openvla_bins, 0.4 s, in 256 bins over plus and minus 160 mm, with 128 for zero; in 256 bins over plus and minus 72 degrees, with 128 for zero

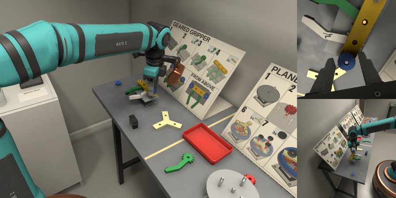R 19 -38 846, -3 79 61, 35 -56 75, 42. Camera 568, 3 -79 -61

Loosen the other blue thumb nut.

128 128 128 128 128 128 45
